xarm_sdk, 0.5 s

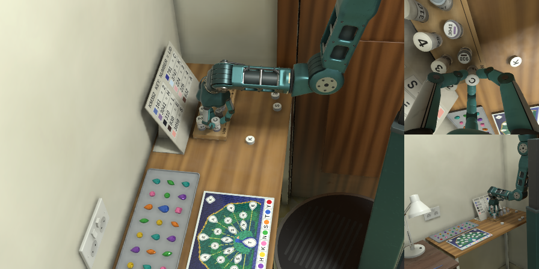R 439 109 61, 2 0 -100, -86 50 -1, 20, tips 0 -17 150, 16 9 151, -16 9 151. Base. Camera -205 1067 1258, 40 -55 -74, -86 -51 -9
arm.set_servo_cartesian([439.5, 109.3, 60.8, -179.4, 0.6, -120.2])
arm.set_gripper_position(114)
arm.move_thumb(0.0, -16.8, 150.1)
arm.move_index(16.3, 9.4, 150.9)
arm.move_middle(-16.4, 9.5, 150.5)
base.move(0.0, 0.0, 0.0)

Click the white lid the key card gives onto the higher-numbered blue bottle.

arm.set_servo_cartesian([439.2, 109.3, 69.3, -180.0, 0.1, -120.2])
arm.set_gripper_position(102)
arm.move_thumb(0.0, 10.0, 133.8)
arm.move_index(-18.0, -11.5, 123.8)
arm.move_middle(17.2, -11.3, 123.6)
